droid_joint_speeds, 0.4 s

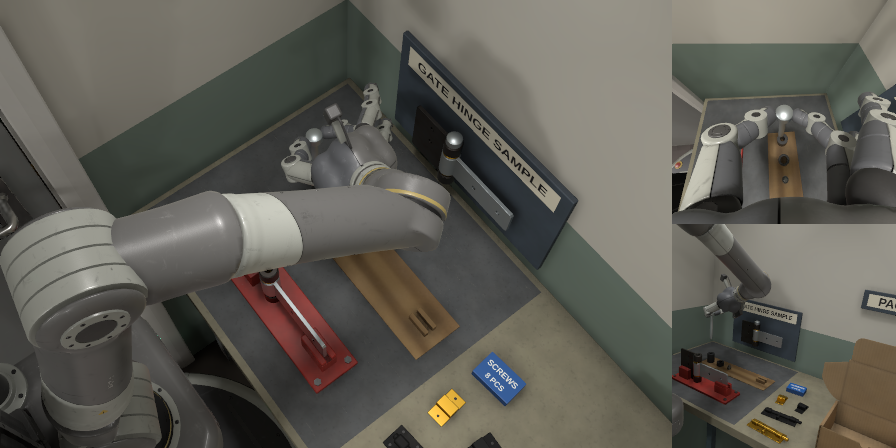R joints 21 5 11 120 34 85 -56, 504 146 231, 12 81 -58, 99 -13 2, 19, tips 0 -22 176, 30 103 173, 0 20 178, -30 107 171. Torso joints 620. Camera 157 -364 1227, 26 35 -90, 79 -61 -1

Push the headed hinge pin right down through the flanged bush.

[0.18, -0.40, -0.19, 0.33, -0.29, 0.42, -0.30, 0.97, 0.000, 0.000, 0.000, 0.000, 0.000, 0.000, 0.000, 0.000, 0.000, 0.000, 0.000, 0.000, 0.000]
